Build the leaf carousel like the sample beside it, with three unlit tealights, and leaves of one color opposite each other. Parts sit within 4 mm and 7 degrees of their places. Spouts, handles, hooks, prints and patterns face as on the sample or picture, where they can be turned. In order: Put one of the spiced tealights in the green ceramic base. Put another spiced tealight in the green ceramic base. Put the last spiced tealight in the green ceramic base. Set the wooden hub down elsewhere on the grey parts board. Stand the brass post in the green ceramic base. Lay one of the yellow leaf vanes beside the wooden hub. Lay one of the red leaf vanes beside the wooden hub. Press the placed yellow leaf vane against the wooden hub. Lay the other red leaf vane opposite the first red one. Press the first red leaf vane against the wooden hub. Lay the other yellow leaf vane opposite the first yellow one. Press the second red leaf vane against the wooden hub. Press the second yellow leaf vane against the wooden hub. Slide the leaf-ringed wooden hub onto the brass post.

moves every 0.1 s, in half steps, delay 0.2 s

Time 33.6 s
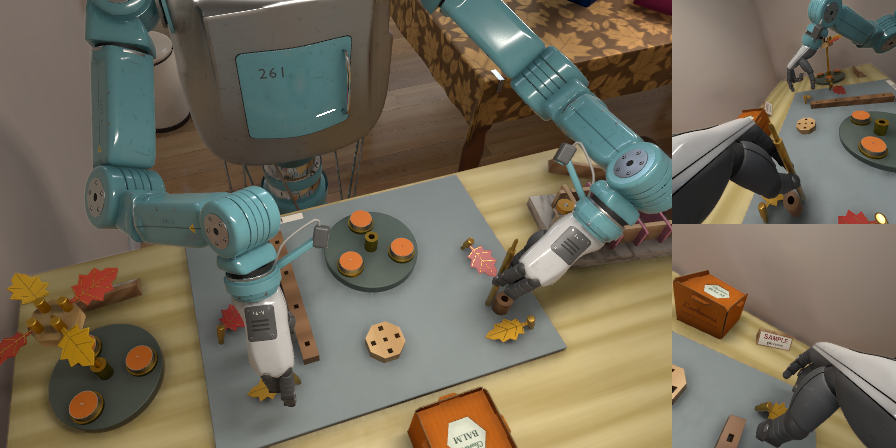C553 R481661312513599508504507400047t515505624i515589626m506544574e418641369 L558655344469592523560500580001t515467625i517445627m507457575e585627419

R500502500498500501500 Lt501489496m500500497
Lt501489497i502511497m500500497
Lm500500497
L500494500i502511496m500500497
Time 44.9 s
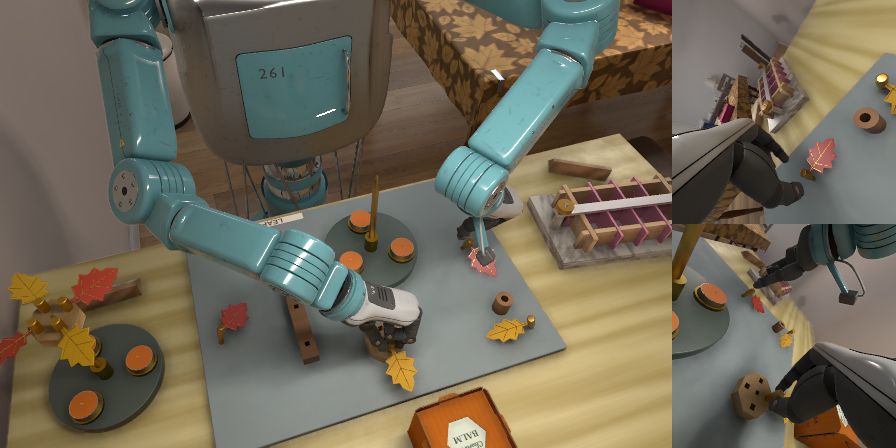C553 R516666323510598484599492509000t515535624i516557625m507544563e431634366 L554662370481595524410493456019t515477624i515428626m506457574e577587403

R500498500t500499500i500501500m500499500 L498526501t500495500i500506500
R497490499503500503500t500498500i500502500 L498520501t500496500i500506500
R497482497509500505500t500498500 L500514500t500496500i500506500
R491476495514500507500t500495500i499505500m500500501 Lt500496500i501507500
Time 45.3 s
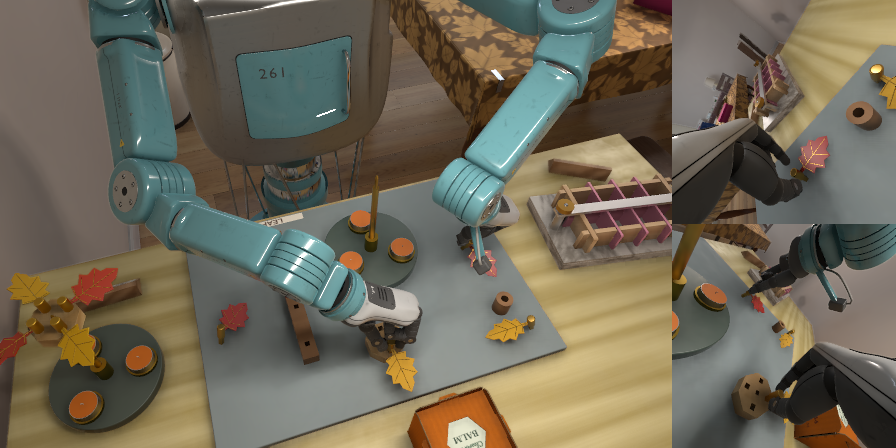C553 R516666323509598484599492509003t515534624i516559625m507544563e431634366 L554667370481595524410493456012t515473624i515434626m506457574e577591402

R484476493517500510500t500490500i499510500m500500502 Lt500496500i501507500
R479482491517498510500i499510500m500499507 Lt500496500i501507500
R477492492516498509500i500508500m500500505 Lt500496500i501507500
R485502495m500500504 Lt500498499i500504498
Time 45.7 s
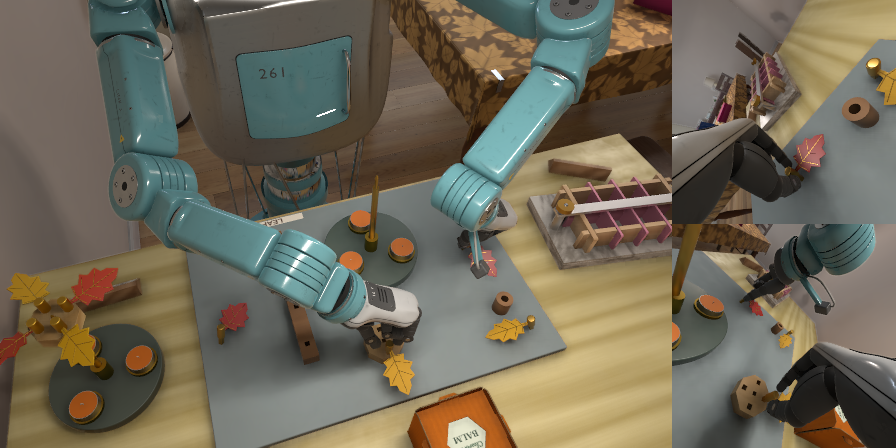C553 R514662323504600493600497509010t515529624i515563625m507544564e434629364 L554669370481595524410493456004t515468624i516441626m506457574e577592402

R495506498m500500502 Lt500494498i501507497m500500499
R500510500m499500505 L498502501t501490497i502510496m500500497
R500512500 Lt501488496i502510496
R498512501 L500500500m500500497
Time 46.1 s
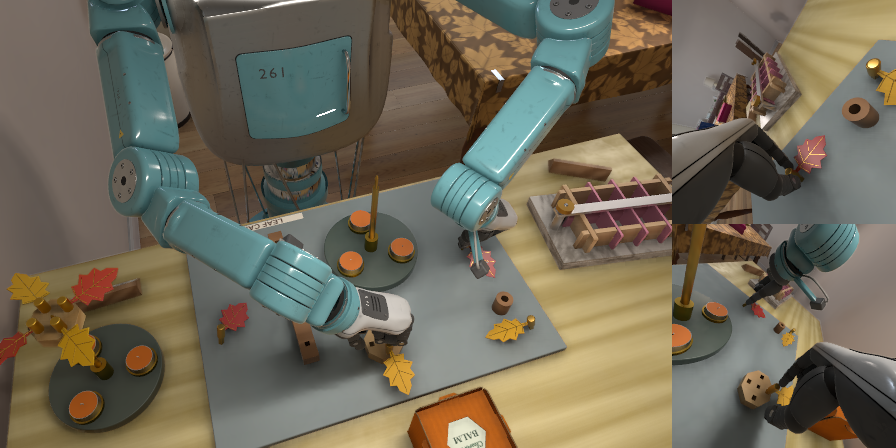C553 R511662322500600500600500509019t515523624i515571625m507543570e435626363 L554669370481595524410493456002t515468625i516445626m506457574e577592402

R497516499 Li501511496m500500497
R497518499 Lm500500497
R498520501501500502500i499499500 L500496500m500500497
R498520501 L499480498497508499500
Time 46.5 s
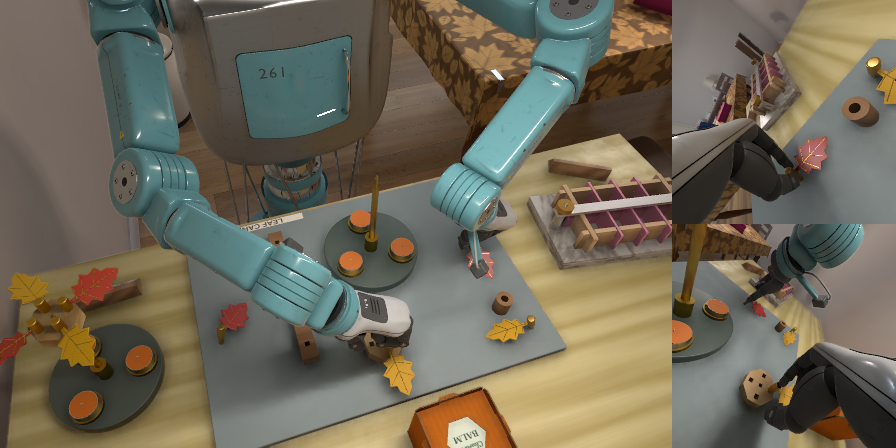C553 R511664322501600500600499509020t515523624i515572625m506543574e435627363 L554669371481595524410493456001t515466624i517445625m506457570e577592402

R498520501 L497458497497522497500t502490497m500500497
R496524500 L490442491494544496500
R493528498 L483436483492564497500
R493528498 L476440477490574497500m500500497e494442507
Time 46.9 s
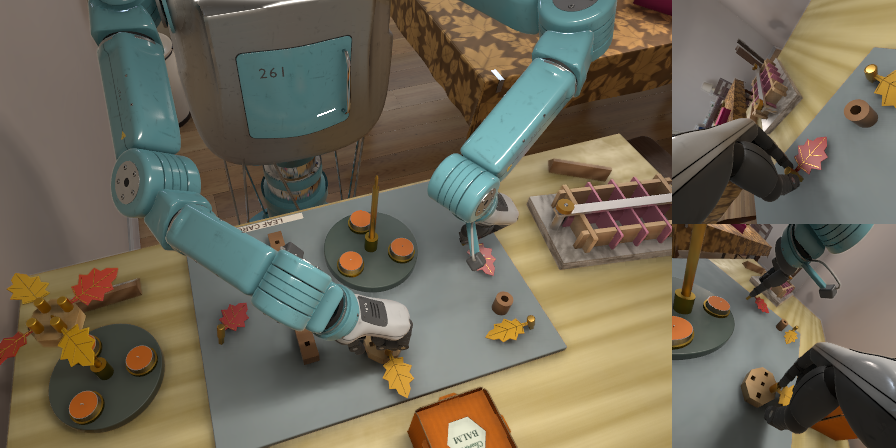C553 R511666322501600500600499509019t515523624i515571625m506543574e435628363 L554665370484596523407493463001t515466624i516445626m506457567e577589402

R493524498i500501501 L469450471488576498500
R493512498 L465460466488578498500
R496494500 L464466465487578501500m500499499
R494476507498500505500i500501501 L464472465488578503500
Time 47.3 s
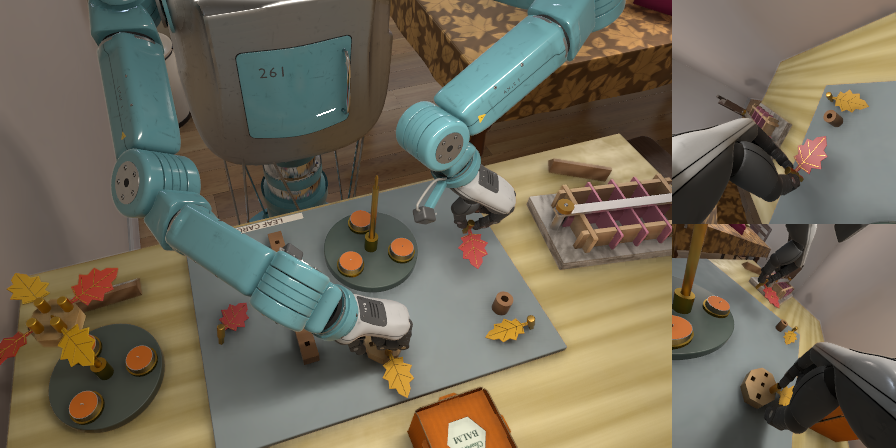C553 R511666322503600500600498509019t515523624i515570624m506543574e435628364 L549652366498598521401495513001t515466624i516445626m506456564e576578404

R493456520494500502500 L464476465487576505500e516478519
R482446548488502503500i500499500 L462480463490574506500e521484520
R469446575484502502500 L462484463490572508500
R452452590480502504500 L458490459491572510500
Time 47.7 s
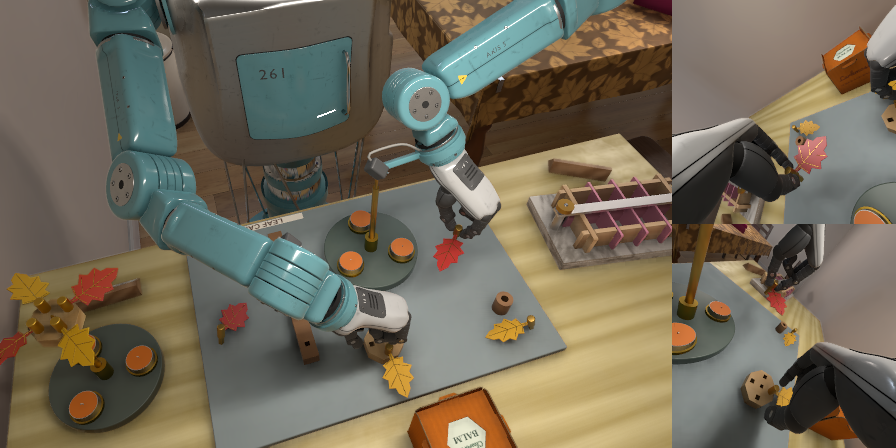C553 R510661323500600498600500509020t515523624i515572626m506543574e432628363 L542646358506599511424497565001t515466624i516445626m506456563e578573407

R435458597476500505500 L453492452494574511500e520508513
R416468587474500504500 L443498438495564509500e497512493
R399478570472502505500 L432504426495548509500e470518469
R385492535472502505500 L420520418498528505500e443524447
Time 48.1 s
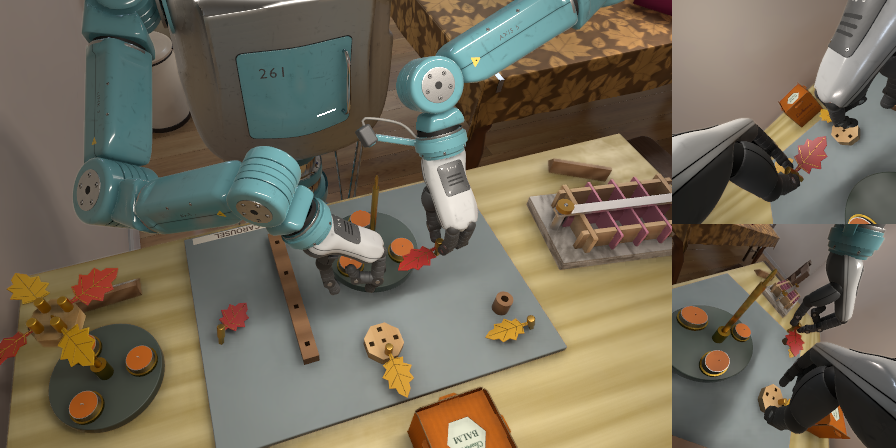C553 R500650340498598483600503508020t515523624i515572626m506543574e417633364 L533644349504600503468499595001t515466624i516445626m506455563e582573410

R380508500472502507500 L419538416e421534437
R385522466474502506500 L431560428e424548444
R395530442474502506500 L450576449499498503500e438554458
R412540434476500505500 L474574474
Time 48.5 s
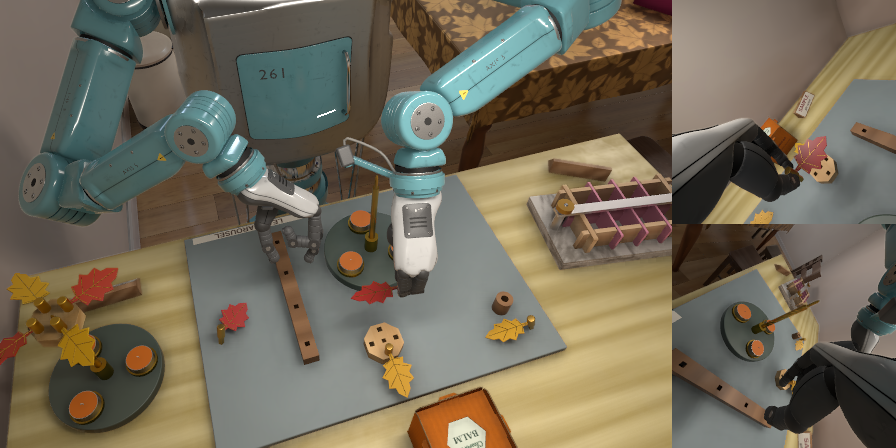C553 R478648348495593462600508505020t515523624i515572626m506543574e395636370 L518647333501600501491500600001t515466624i516445626m506455563e571578400

R430548433481500505500 L492560490
R455548451486502503500 L499536498
R477542475
R490528491496500501500
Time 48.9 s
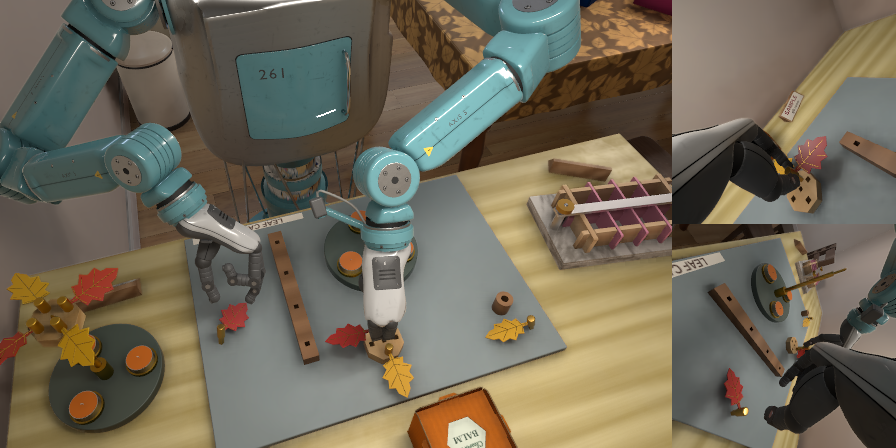C553 R458656335492585448599512503020t515523624i515572626m506543574e375633380 L511661326500600500491500600001t515466624i516445626m506455563e562588394

L500502500
hold
R503500501
hold
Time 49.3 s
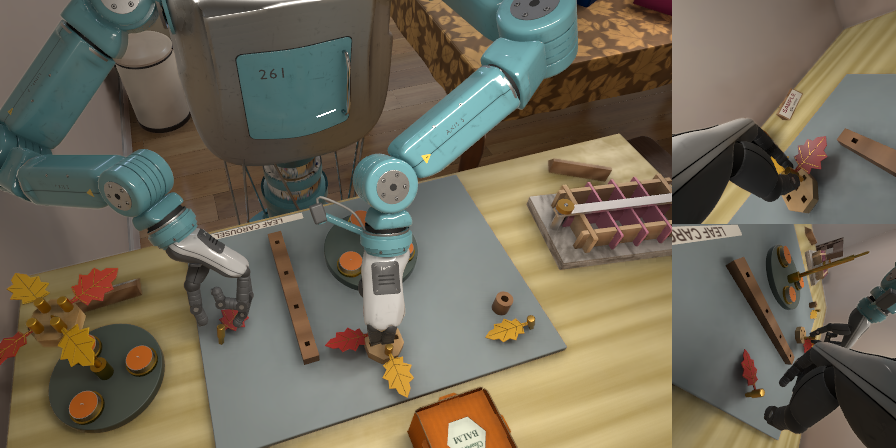C553 R455662331491583444599513502020t515523624i515572626m506543574e373634383 L511663326500600500491500600001t515466624i516445626m506455563e562589394

L500500500498498501500
L499504498494494500500
L499506498492492501500
L499508498494494502500
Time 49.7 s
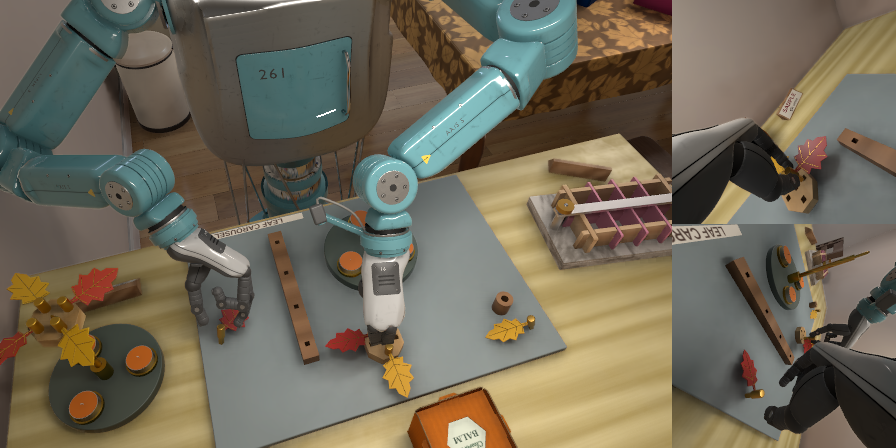C553 R455662331491583444599513502020t515523624i515572626m506543574e373634383 L511663326500600499490501600001t515466624i516445626m506455563e562589394

L502506499
L502506499
L500506500
L498506501
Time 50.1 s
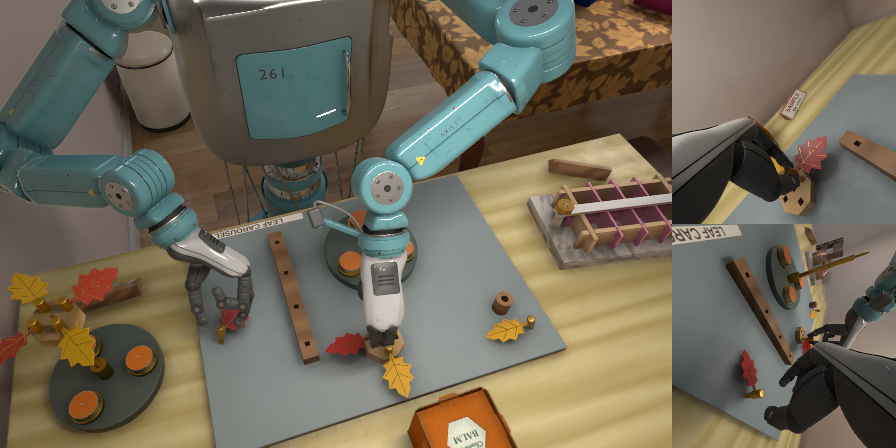C553 R455662331491583444599513502020t515523624i515572626m506543574e373634383 L511665325499600496486504599001t515466624i516445626m506455563e562591394

L500506500
L500506500
L500506500
L500506500
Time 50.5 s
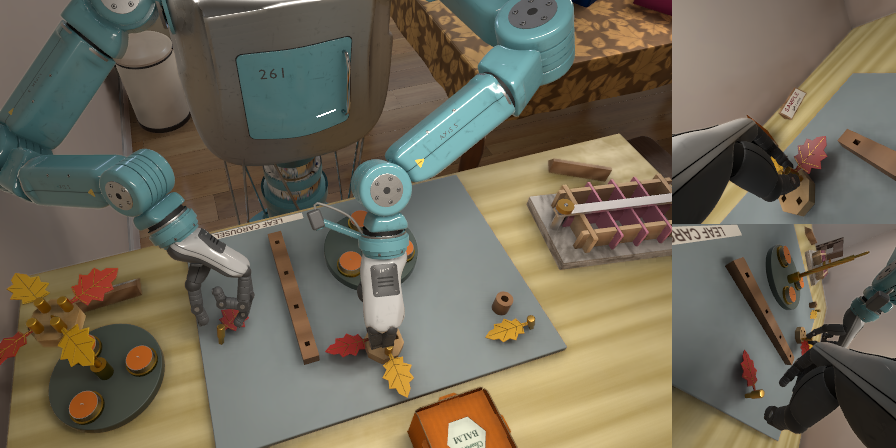C553 R455662331491583444599513502020t515523624i515572626m506543574e373634383 L511666325499600495486504599001t515466624i516445626m506455563e562591394

L500506500
hold
L500504500
hold
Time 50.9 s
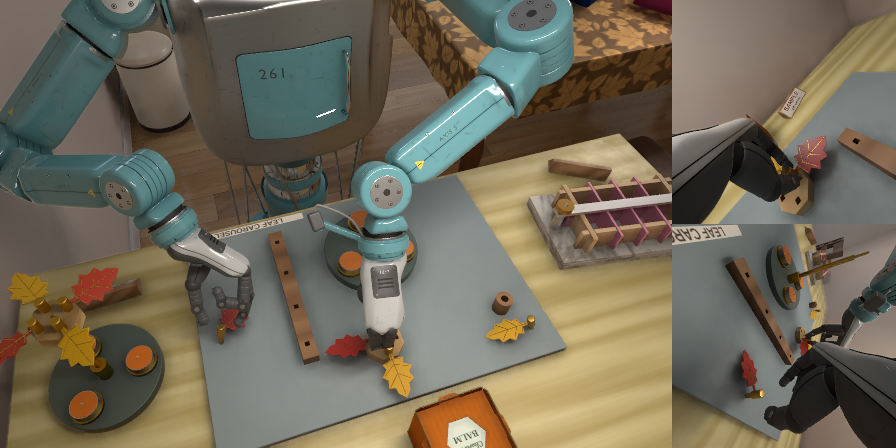C553 R455662331491583444599513502020t515523624i515572626m506543574e373634383 L511666325499600496486504599001t515466624i516445626m506455563e562592394

hold
R497514499t500501500i500497499 L500500500t501491498i501509497
R497528499t500504500i500494499 Lt501496499i501504499
R496532501i500494500 Lt500501500i500499500
R498526501t500504500i500496500 L500498500t500501500
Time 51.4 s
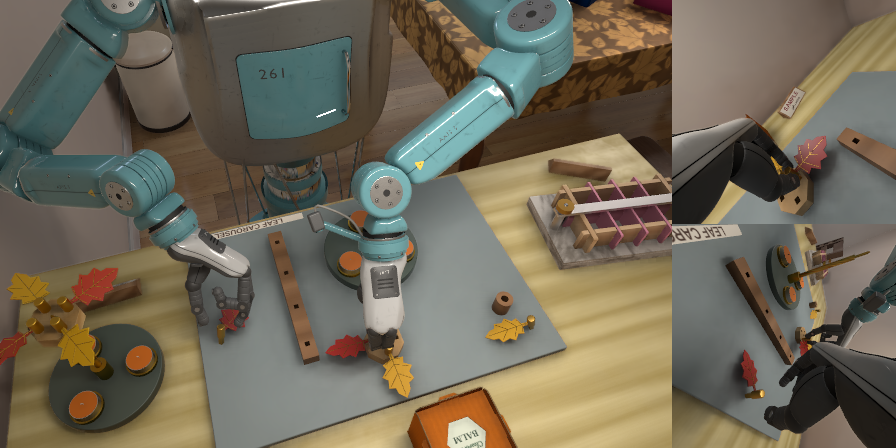C553 R455663331491583445599513502020t515523624i515571626m506543574e373634383 L511666325499600496486504599001t515466624i516445626m506455563e562592394

R498520501t500503500i500496500 L500492500502500499500t500502500i500498500
R498514501t500503500i500495500 L499484503t500502500i499498500
R498508501t500503500 L498476512504500499500t500504500i499495500m500500501e501476502
Rt500503500i500496500 L496476523504500499500t500510500i499488500m500501505e504470505
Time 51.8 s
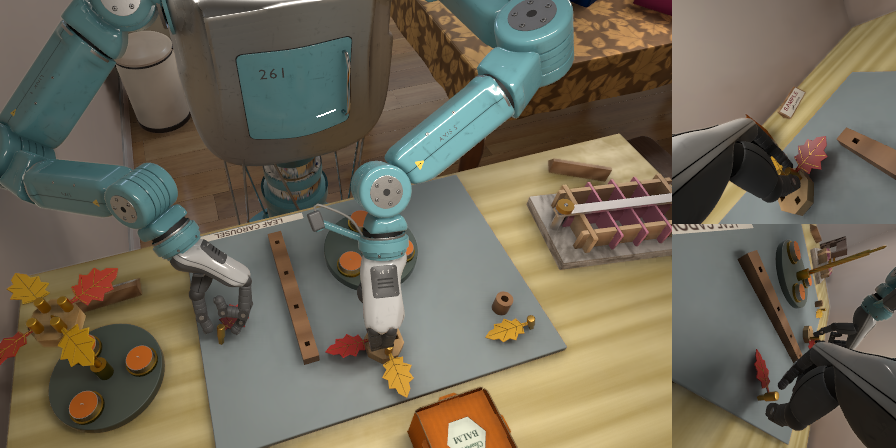C553 R455669331491583445599513502013t515527624i515566625m506543574e372636385 L511666325499600496486504599004t515468624i516443626m506455563e562592394

Rt500504500i500495500 L494484528504500500500i499487500m500501504e506480504
Ri500495500 L494494528504500500500t500506500m500501507
Rt500504500i501495500 L498502518t500501500m500500505
Rt500504500i501494500 L500506506502500499500m500500505
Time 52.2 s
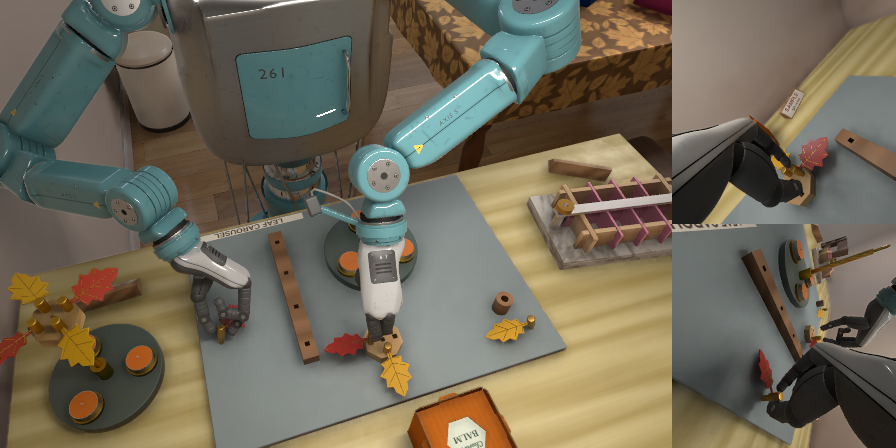C553 R454670331491583444599513502007t515531624i516561625m506543574e372636385 L510661329500600498486502599016t515476624i515433626m506456567e562587394

Rt500502500 L500510500
Rt500503499i500496498 L498512501m500500502
Rt501507498i501493497m501500497 L498514501i500501499m500500502
Rt501510497i502491496 L499518503
